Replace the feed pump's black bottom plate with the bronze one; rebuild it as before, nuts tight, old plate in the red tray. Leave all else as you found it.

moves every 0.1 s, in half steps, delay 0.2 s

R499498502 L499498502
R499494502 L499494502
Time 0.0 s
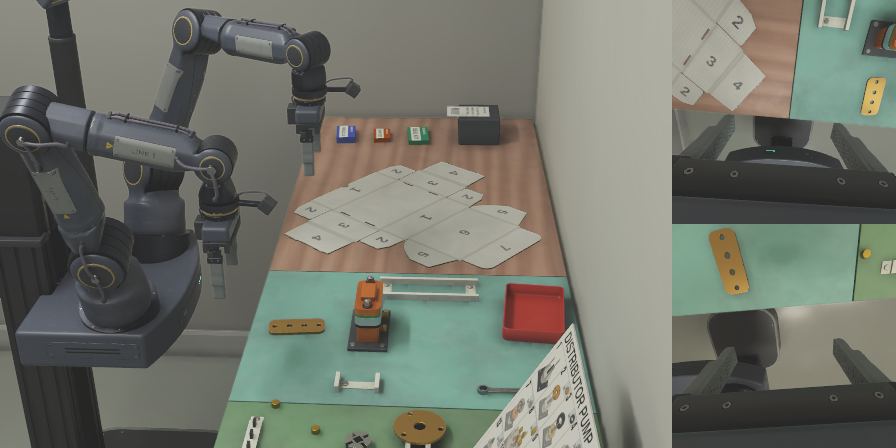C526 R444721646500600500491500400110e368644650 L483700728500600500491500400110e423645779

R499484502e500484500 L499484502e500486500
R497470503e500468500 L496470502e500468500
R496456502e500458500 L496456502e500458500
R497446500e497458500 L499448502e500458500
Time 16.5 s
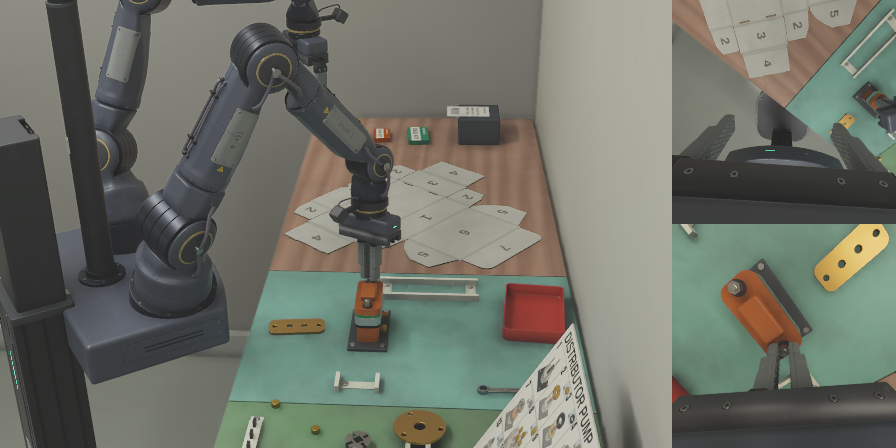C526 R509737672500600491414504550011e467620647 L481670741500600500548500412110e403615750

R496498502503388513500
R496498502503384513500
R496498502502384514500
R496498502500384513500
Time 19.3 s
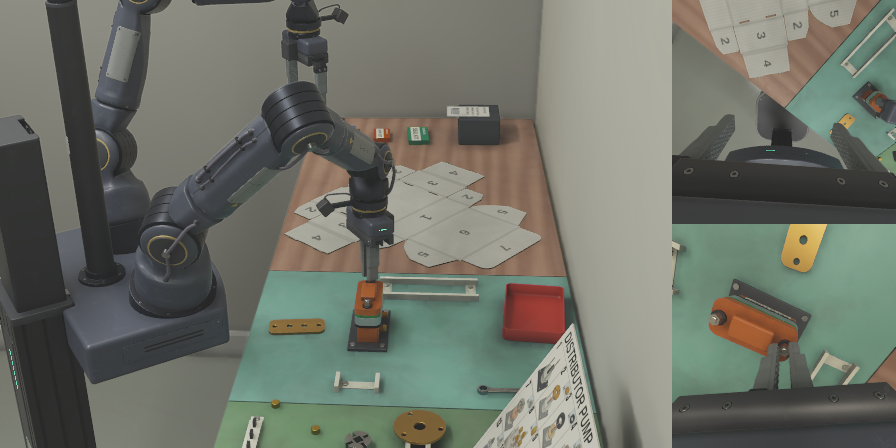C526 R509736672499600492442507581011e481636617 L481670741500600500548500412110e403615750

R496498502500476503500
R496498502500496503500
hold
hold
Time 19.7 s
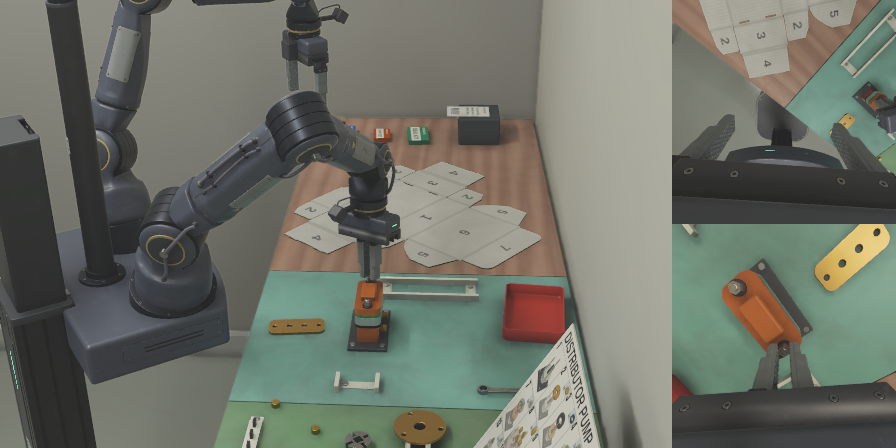C526 R509736672499600491420505560021e482638615 L481670741500600500548500412110e403615750

hold
hold
R497498500501548496500
R497498500501594493500
R497498500500610490500
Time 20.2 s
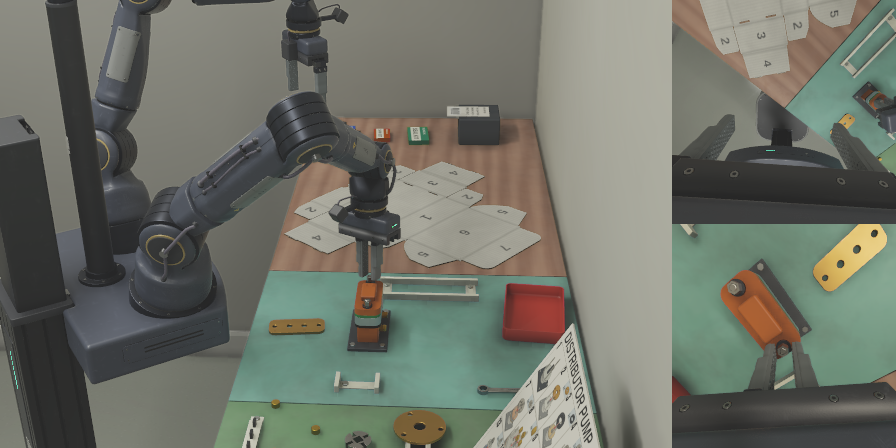C526 R509736672499600491423504563018e482637616 L481670741500600500548500412110e403615750

R499498502500610490500
R497498500500614490500e492486514
R497498500499614492500
R498498499501612493500
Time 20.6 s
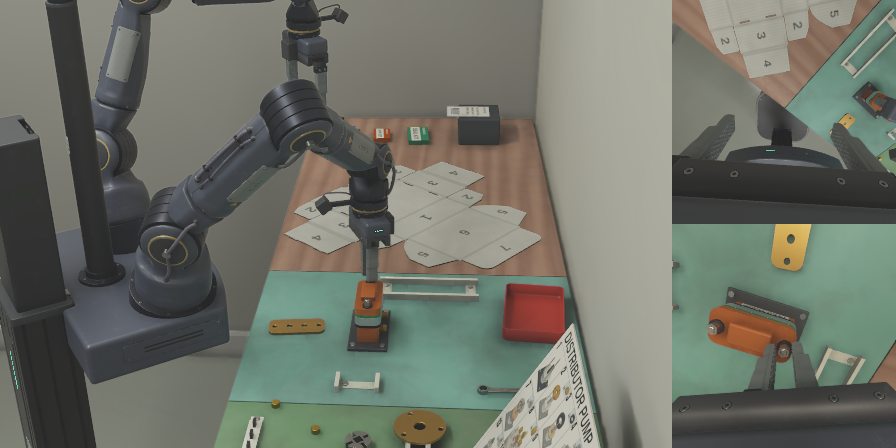C526 R509736672499600493494507600018e479633619 L481670741500600500548500412110e403615750

R499498502502612491500
R497498500499614492500
R497498500501614493500
R497498500501614493500
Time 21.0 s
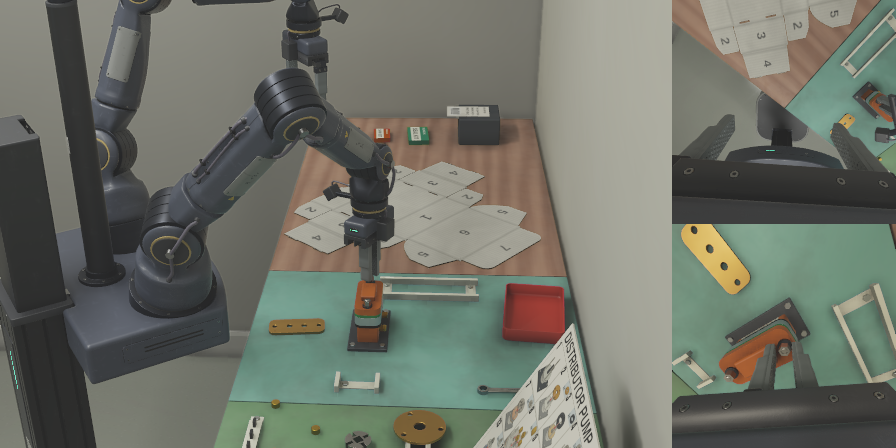C526 R509736672500600494569504572018e477629623 L481670741500600500548500412110e403614750

R497498500501616493500
R497498500499616494500
R497498500501612496500
R498498499502614494500e494494511
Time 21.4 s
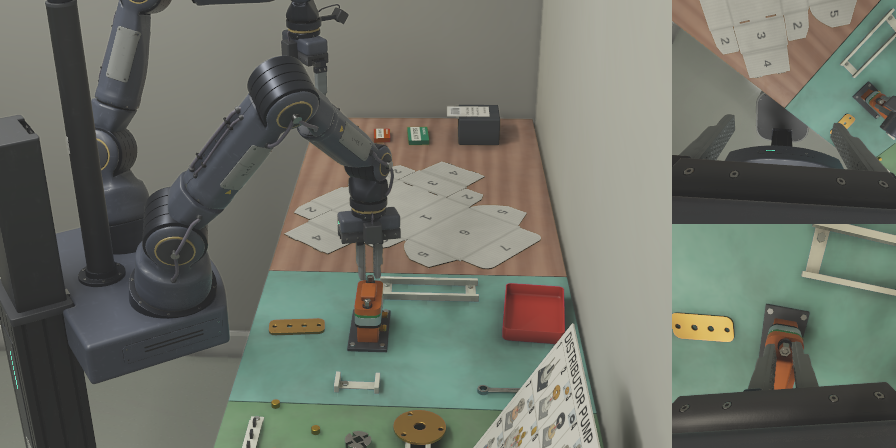C526 R509736672500600495600500496018e474626627 L481670741500600500548500412110e403614750

R498498499501614493500
R497500500501614496500
R496500502501616496500
R497498500501612496500
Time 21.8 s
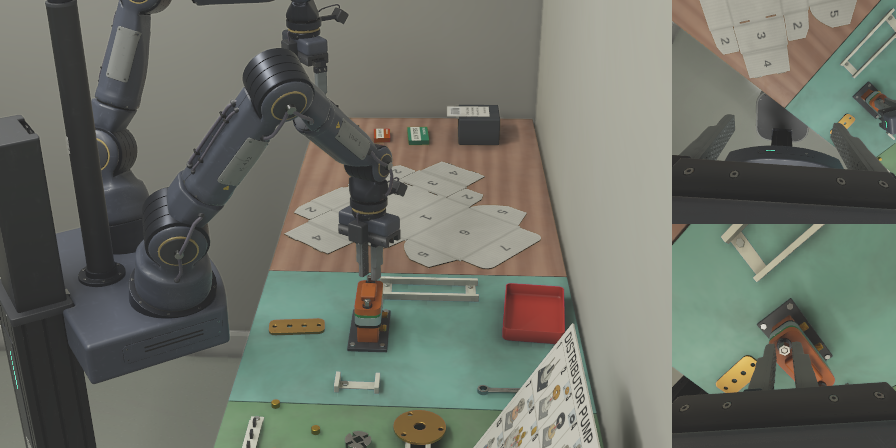C526 R509736672500600496564497423018e472624630 L481670741500600500548500412110e403614750

R497498500501612496500
R498498499501614496500
R498498499501612498500
R497498500503614497500
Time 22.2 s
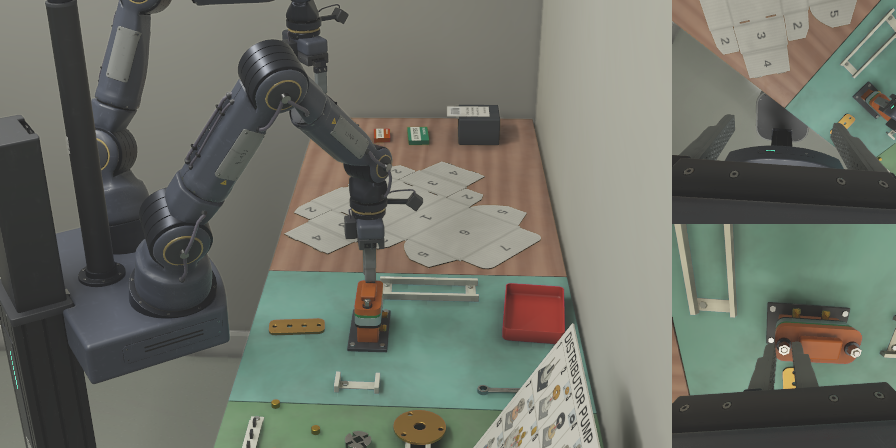C526 R509736672500600497486497401018e470622634 L481670741500600500548500412110e403614750

R499498502501616496500
R497498500500614497500e493496515
R497498500501612498500
R498498499501614498500
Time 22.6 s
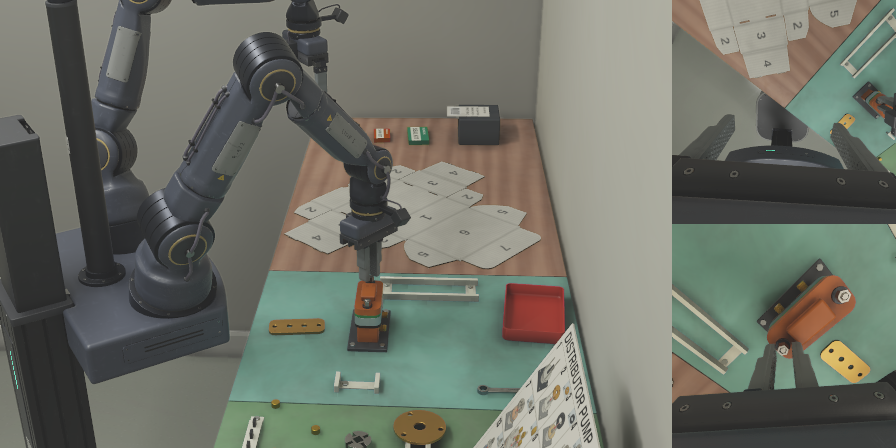C526 R509736672500600498417499445018e468620638 L481670741500600500548500412110e403615750

R499498502501612498500
R499498502501612498500
R497498500501606498482
R496500499501566498500
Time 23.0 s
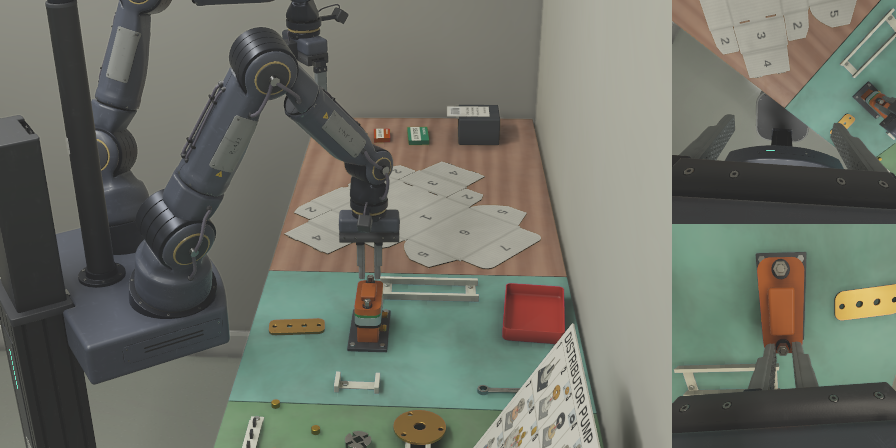C526 R509736672499600499403500525018e466619642 L481670741500600500548500412110e403615750

R497500500500526500500
R498498499
R497498500500500500500
R496498502
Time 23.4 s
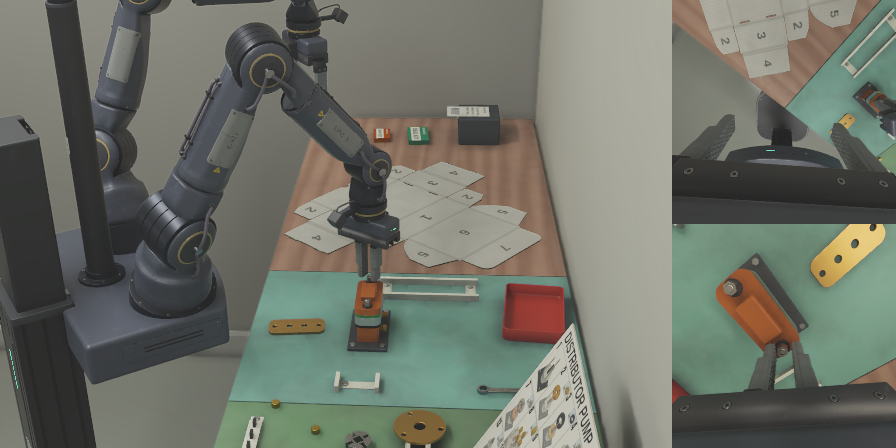C526 R509736672500600500421500561011e465619644 L481670741500600500548500412110e403615750

hold
hold
R496498502500452500500
R496498502500406500500
R496498502500384500500
